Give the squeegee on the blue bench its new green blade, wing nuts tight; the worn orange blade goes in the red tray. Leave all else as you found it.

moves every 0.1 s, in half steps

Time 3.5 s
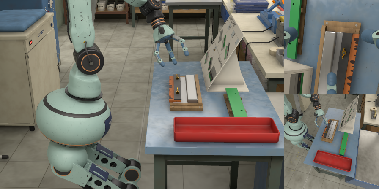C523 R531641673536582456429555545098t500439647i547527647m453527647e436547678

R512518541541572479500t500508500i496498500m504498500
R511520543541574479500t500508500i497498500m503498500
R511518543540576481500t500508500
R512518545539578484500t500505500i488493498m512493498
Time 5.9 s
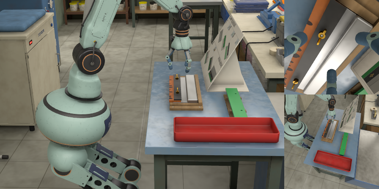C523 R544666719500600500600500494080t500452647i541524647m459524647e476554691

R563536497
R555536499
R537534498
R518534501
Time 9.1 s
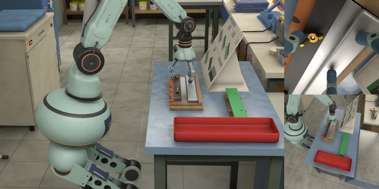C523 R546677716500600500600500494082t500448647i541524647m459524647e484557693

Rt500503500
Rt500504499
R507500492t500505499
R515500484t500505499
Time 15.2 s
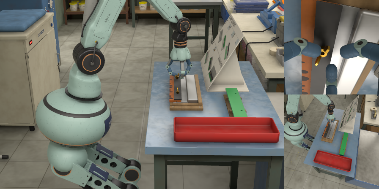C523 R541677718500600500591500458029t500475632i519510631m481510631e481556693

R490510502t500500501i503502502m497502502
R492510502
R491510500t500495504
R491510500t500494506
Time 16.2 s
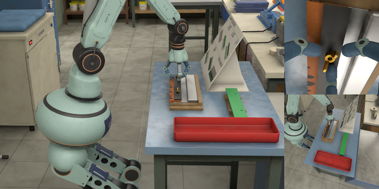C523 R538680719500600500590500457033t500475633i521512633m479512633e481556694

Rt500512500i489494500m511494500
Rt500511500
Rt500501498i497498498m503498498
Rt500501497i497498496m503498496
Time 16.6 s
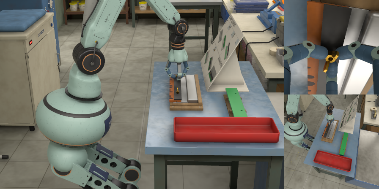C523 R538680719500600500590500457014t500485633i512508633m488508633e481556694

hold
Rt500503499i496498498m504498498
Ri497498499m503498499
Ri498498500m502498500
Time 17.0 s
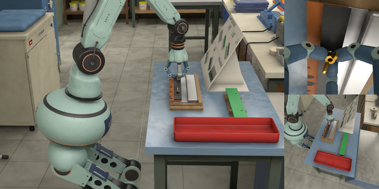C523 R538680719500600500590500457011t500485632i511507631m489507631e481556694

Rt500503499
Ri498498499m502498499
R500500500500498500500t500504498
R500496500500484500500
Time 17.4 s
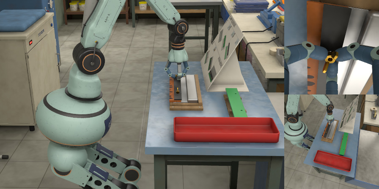C523 R538680719500600500590500457011t500485632i510507631m490507631e481556694

R500492500500470500500
R501488502500464500500
R498482501500466500500
R481480502500472500500
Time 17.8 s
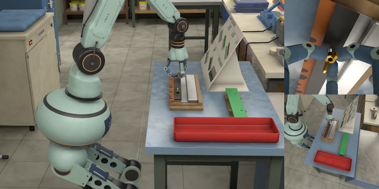C523 R538677719500600500598500480010t500485632i510507631m490507631e480555693

R461480503500480500500
R435490504500486500500
R418504505500488500500
R433532503500492500500
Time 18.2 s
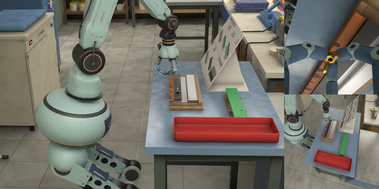C523 R525675720501600500600499493010t500485632i510507631m490507631e471551690

R459554502
R483554501499498503500
R494542501
R497522499
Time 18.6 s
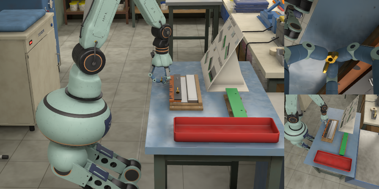C523 R520686720500600499600500495010t500485632i510507631m490507631e475553693

hold
R500500500
hold
hold
R500506500501500502500
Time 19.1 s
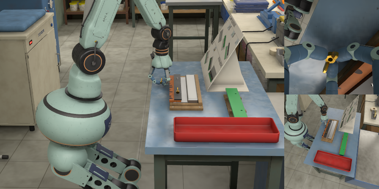C523 R520687720500600500600500495010t500485632i510507631m490507631e476554693

R500512500501500506500
R502514499501500506500i498497499m501497499
R502514499500500504500
hold
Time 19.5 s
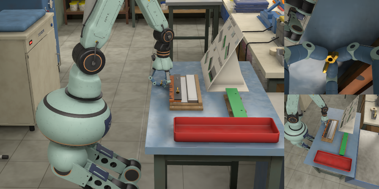C523 R520689720496600500600504495010t500485632i510507631m489506631e479555694

R500502500501500502500
hold
hold
Rt500503498i499498499m501498499
Rt500501500i500499500m500499500
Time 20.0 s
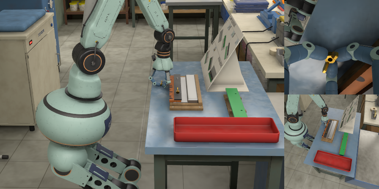C523 R520689720495600500600505495010t500485632i510507631m489506631e480555694

Rt500499500i501501500m499501500
Rt500497500i503502500m497502500
Rt500495500i505503500m495503500
Rt500483502i518509501m483509501
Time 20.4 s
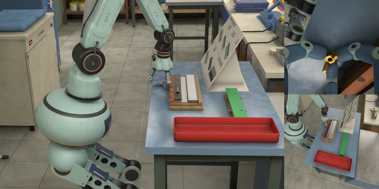C523 R519689720495600500600505495015t500482632i512508631m487507631e480555694

Rt500475509i532517515m468518515
Rt500459514i535519515m465521515
Rt500464511i534519513m466521513
Ri536521508m464523508
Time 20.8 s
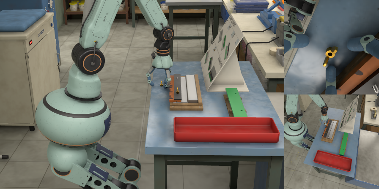C523 R519686720496600501600504495066t500449644i532518642m469517641e477554694

Rt500492501i533519504m466521504
Rt500510501m468520503
Rt500514501i528516501m471519501
R504532500499498507500m473518500
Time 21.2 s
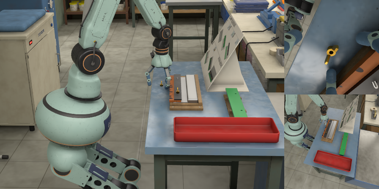C523 R519685720499600501600501494084t500447646i543524646m460522646e476553693

Rt500505501
Rt500502500i519511499
Ri516510499m479516499
Ri512509500
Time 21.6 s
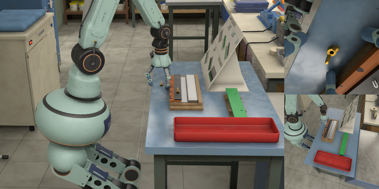C523 R519685720500600500600500495089t500452647i551527647m454524646e475553693

Ri509508500m483515499
Ri507507500
Ri505507501m485515500
Ri503506501m486514500
Ri501506501m487514500
Ri500505501m489514500
Ri498505501m490514501
Ri496504501m491514501
Ri494503501m492514501
Ri493503501m493514501
Ri491502501m494514501
Ri489502501m495514501
Ri488501501m496514502
Ri486501501m498514502
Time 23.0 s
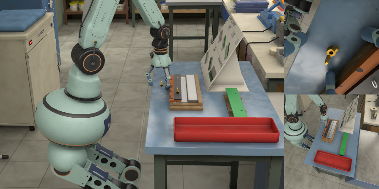C523 R519685720501600500600499494089t500452646i550527647m453524647e475553693

Ri484500500m499514501
Ri483500500m500514501
Ri481499500m501514502
Ri481499500m502514502
Ri480499500m504514502
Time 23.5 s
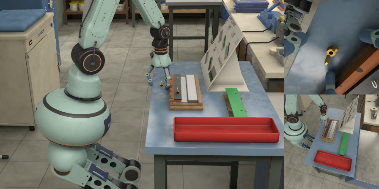C523 R519685720501600499600499494087t500452646i547525646m453524647e475553693

Ri479499500m505514502
Rm506514501
Ri481500499m506514501
Rm507514501
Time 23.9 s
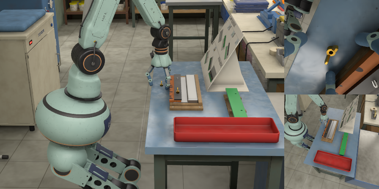C523 R519685720500600499600500494081t500452646i539524646m454524647e475553693

Ri485500500m508514501
Rm509514501
R504528500i491501501
R504520500i492502501m510514501
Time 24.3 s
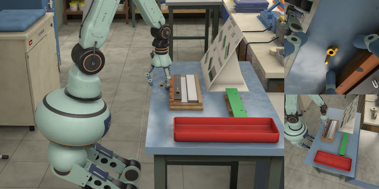C523 R519685720500600499600500493079t500452646i536523646m454525647e475553693

R504498500i493502501m511513501
R506474495i495502501m512513500
R518450472i500503501
R529438440503496501500i505501501
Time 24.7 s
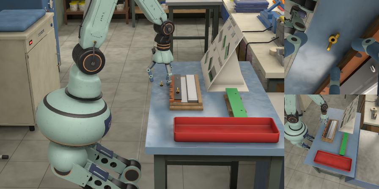C523 R520678716496600500600504494070t500452646i531526647m468526648e472552690

R538450412502498499500i510499500m499510499
R540464397499500498500i510498499m494502499
R540470391498500496500m492491499
R539472389m493489499
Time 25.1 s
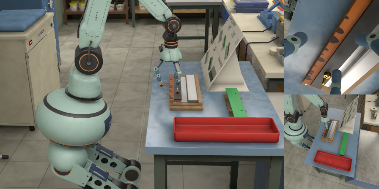C523 R529670694498600501600502494080t500452646i540524647m462530647e466550685

R536474397498500496500m495492500
R533478410
R522494439
R512512468497500499500
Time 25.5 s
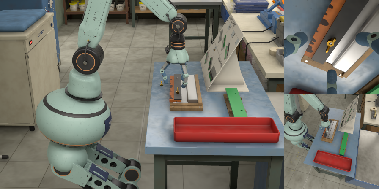C523 R535667678499600501600501494080t500452646i541524646m458524647e467550684

R506514489
hold
hold
hold
R515504500
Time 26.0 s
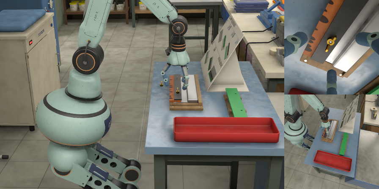C523 R535668677500600500600500494080t500452646i541524646m458524647e468551684

R535506499
R555510501
R567514502
R560520501499500498500
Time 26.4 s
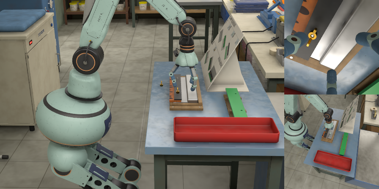C523 R546670677500600500600500494080t500452646i541524646m458524647e478554683

R542524500
R522526501
R507528501
R494518507
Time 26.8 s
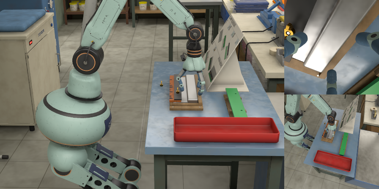C523 R552676677500600500600500494080t500452646i541524646m458524647e485558683

R487506515
R482500519
R482502517
R477502508
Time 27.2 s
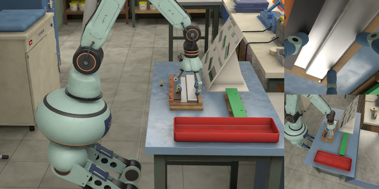C523 R549677680500600500600500494079t500454646i541524646m458524647e483557684

R472500502
R470500492t500496501
R473500480t500495501
R484502466
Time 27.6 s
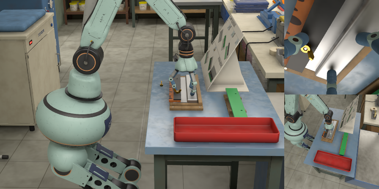C523 R543677679500600500600500494079t500454647i541524646m458524647e479555683

R498502459t500496500
R518500463t500497500
R532500474
R538500496t500502500
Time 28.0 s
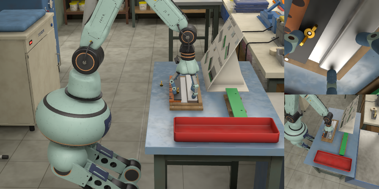C523 R545677672500600500600500494084t500446647i541524646m458524647e481556681

R537500514t500505500
R527500529t500507500
R510500541t500508500
R492500548
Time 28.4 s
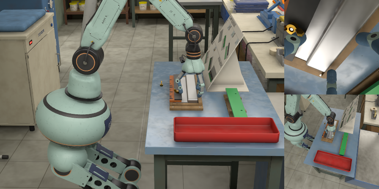C523 R551677676500600500600500496080t500452647i541524646m458524647e485558682

R476500538t500503500
R465500514
R462500494t500497500
R472500478t500496500
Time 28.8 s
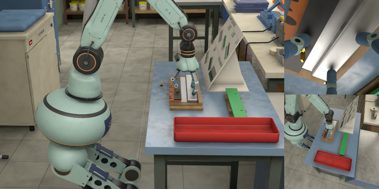C523 R545676680501600500600499494077t500457647i541524646m458524647e480555684

R484500470t500495500
R497500470t500495500
R503500474t500496500
R506500484
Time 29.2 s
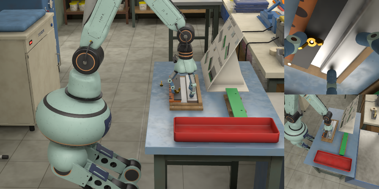C523 R543677675500600500600500494081t500450647i541524646m458524647e479555682

hold
hold
Rt500502500
R503500496t500503500
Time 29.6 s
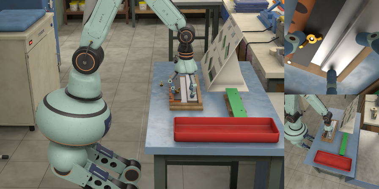C523 R543677674500600500600500494082t500449647i541524646m458524647e479555682

R508498489t500504500
R515498484
R523500487t500504500
R532500498t500505499
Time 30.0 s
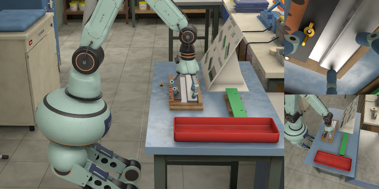C523 R545676672500600500600500494082t500449647i541524646m458524647e481556681

R535500514
R530500530t500506499
R510500541t500506500
R492500544
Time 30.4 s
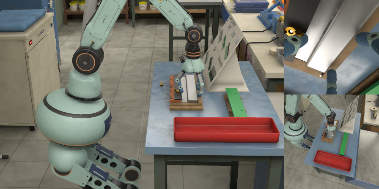C523 R551676676500600500600500495078t500454646i541524646m458524647e484557682

R473500532
R463500515t500498500
R463500491t500496501
R470500474t500494501
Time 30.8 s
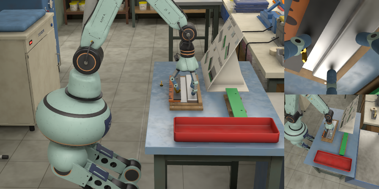C523 R544676680501600500600499494076t500458646i541524646m458524647e480555683

R485500463t500493501
R505498458t500494500
R523498465t500496500
R535500479
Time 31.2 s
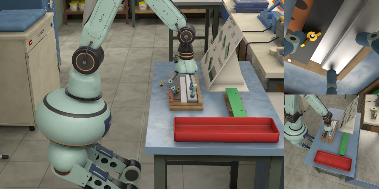C523 R544676672500600500600500494083t500448647i541524646m458524647e480555682

R538500502t500502500
R534500522t500504500
R520500537t500506500
R501500546t500507500
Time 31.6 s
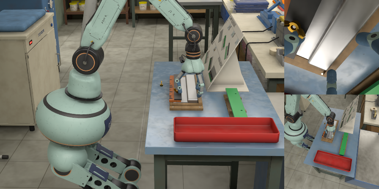C523 R551676674500600500600500495081t500450647i541524646m458524647e484557682

R481500544
R467500529
R462500504t500498500
R464500484t500496500
